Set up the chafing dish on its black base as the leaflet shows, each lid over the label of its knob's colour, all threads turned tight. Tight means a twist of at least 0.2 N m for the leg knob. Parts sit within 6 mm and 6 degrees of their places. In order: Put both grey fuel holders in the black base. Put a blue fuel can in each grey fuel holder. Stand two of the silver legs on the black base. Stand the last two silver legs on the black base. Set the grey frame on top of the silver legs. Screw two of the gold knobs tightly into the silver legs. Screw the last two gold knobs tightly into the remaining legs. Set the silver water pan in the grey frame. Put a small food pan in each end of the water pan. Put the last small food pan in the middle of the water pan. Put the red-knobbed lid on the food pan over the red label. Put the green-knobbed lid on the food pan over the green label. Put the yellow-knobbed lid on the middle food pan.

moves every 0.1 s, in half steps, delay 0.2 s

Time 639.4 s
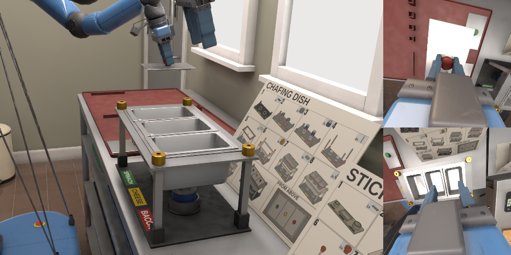C518 R509522461527596510534500406053e437494503 L485557601529595510533500406029e402530628

B493472500
B493470500
B493467500
B493465500
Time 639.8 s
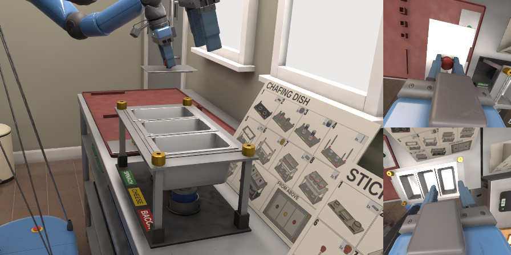C518 R510522452527596510534500406053e438494495 L486557591529595510533500406029e403530620

B492463500
B491461501
B491459501
B491458500
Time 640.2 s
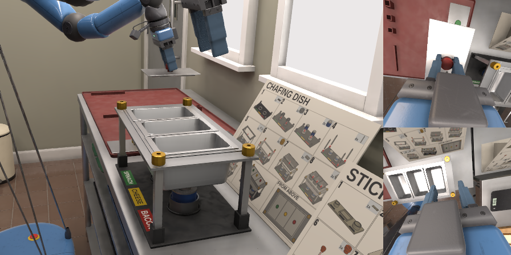C518 R512522436527596510534500406053e440494479 L488557576529595510533500406029e405530604

B490457500
B490456500
B490455500
B490455500
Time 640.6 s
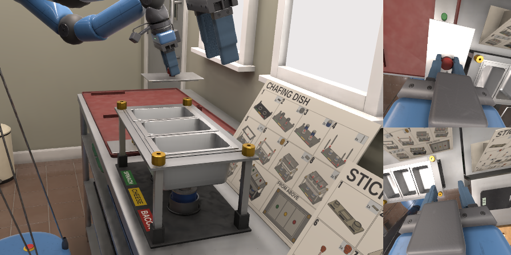C518 R515522417527596510534500406053e442494460 L490557557529595510533500406029e407529585

B490454501
B490454501
B489454500
B489455500
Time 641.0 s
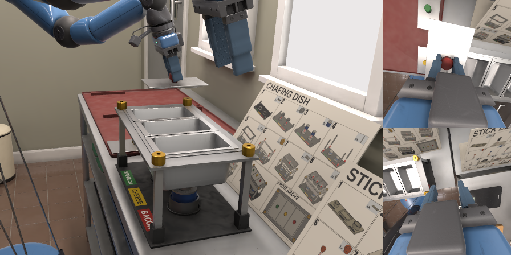C518 R518522397527596510534500406053e445494440 L493557537529595510534500406029e410529565

B490456500
B491456500
B491457500
B491458501
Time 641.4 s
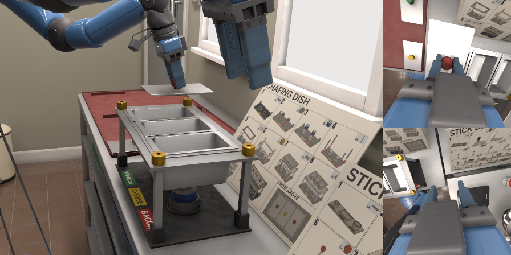C518 R520522376527596510534500406053e448494420 L495557516529595510534500406029e412529544

B491460501
B491462500
B492464500
B492466500
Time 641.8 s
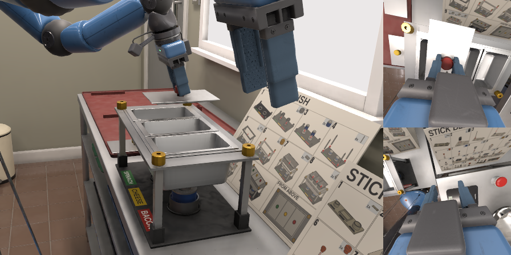C518 R523522355527596510534500406053e451494397 L498557495529595510534500406029e415529521

B493468500
B493470500
B494472501
B494475501
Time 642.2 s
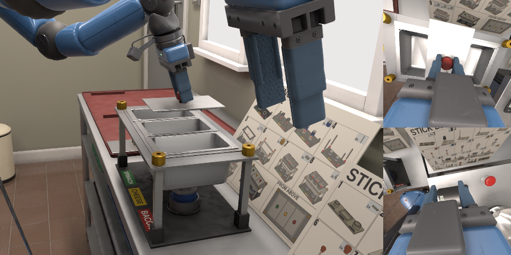C518 R525522342527596510534500406053e452494385 L500557482529595510534500406029e417529510

B495478500
B496481499
B497484500
B497487500
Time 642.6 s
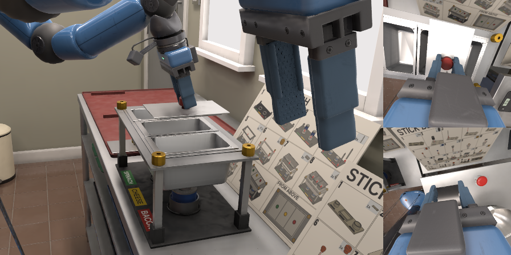C518 R527522330527596510534500406053e454494374 L501557470529595510534500406029e418529499

B497490500
B498493500
B499496500
hold
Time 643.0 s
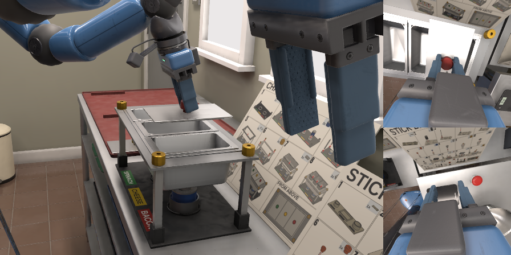C518 R527522324527596510534500406053e455494367 L502557464529595510534500406029e419529492

hold
hold
hold
hold
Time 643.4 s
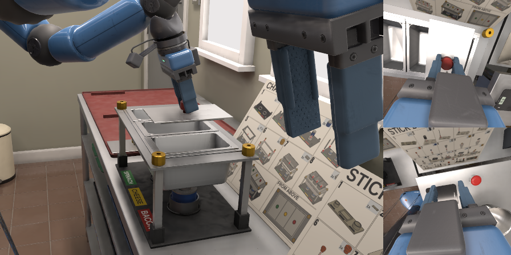C518 R527522323527596510534500406053e455494367 L502557463529595510534500406029e419529491

hold
L501510497
L500520496
L501526497
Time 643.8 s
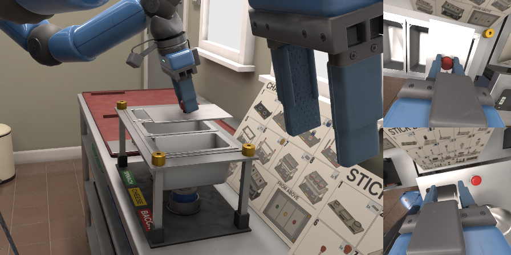C518 R527522324527596510534500406053e455494367 L502557463529595510534500406029e419529491

L500526500
L498520501
L498512501
hold
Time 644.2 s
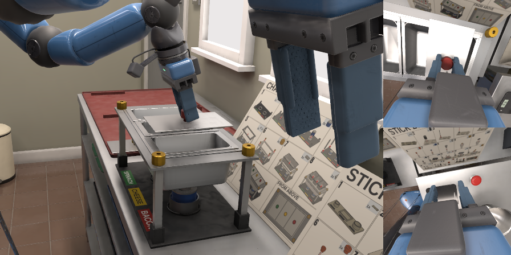C518 R527522324527596510534500406053e455494366 L503563463529595510534500406029e418531492

hold
hold
L503500486
L507502471
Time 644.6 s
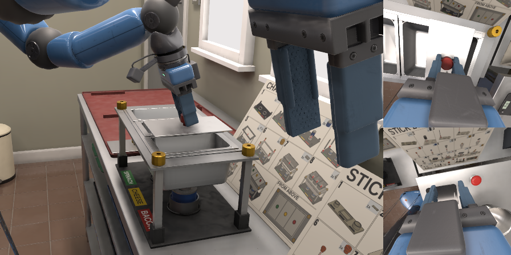C518 R527522323527596510534500406053e455494366 L503564463529595510534500406029e418532492

L510504466500502500500
L508506466
L506510472
L505516481
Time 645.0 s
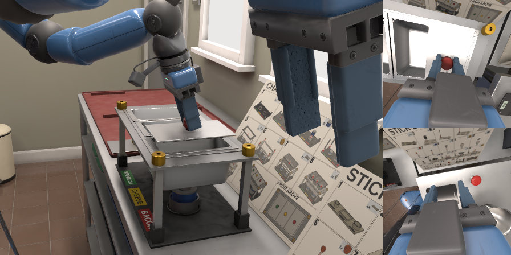C518 R527522323527596510534500406053e455494367 L504565457528595510533500406029e419528489

L501520491
L499520498
L500512500
hold
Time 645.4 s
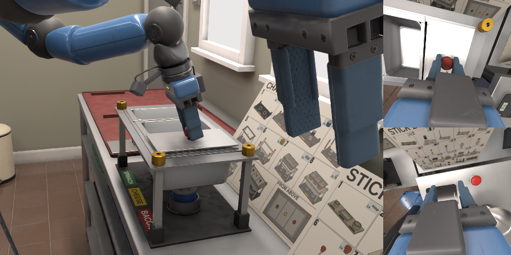C518 R527522323527596510534500406053e455494366 L505569453529595510533500406029e420524487

hold
hold
L498498501
L498486501
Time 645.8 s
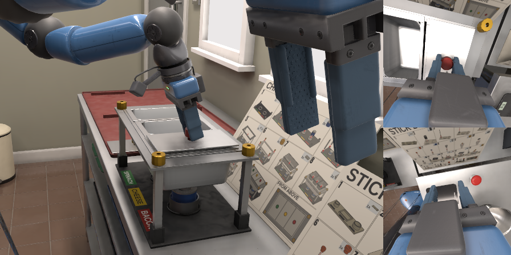C518 R527522324527596510534500406053e455494367 L505569453529595509533499406029e420525487

L499476503
L498472505
L490480524
L484490539
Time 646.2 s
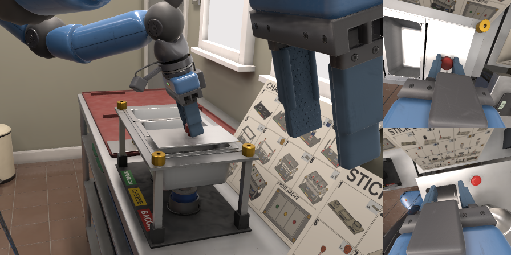C518 R527522323527596510534500406053e455494366 L505565454529595510533500406029e420524487

L484498539
L490500528
L495500515
hold
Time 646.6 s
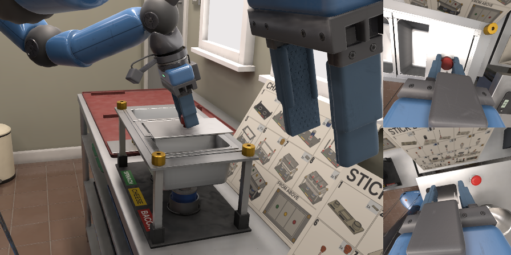C518 R527522324527596510534500406053e455494366 L502564461529595510533500406029e418531491

hold
hold
L504500488
L508502477
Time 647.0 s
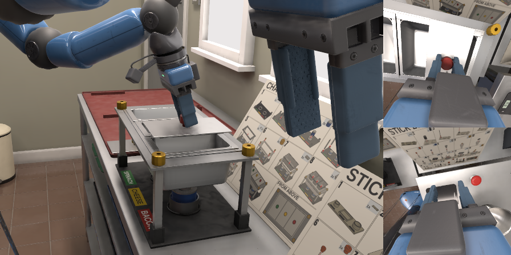C518 R527522323527596510534500406053e455494366 L502564461529595510533500406029e418531491

L508504473
L508506473
L507512480
L504518488500500500500
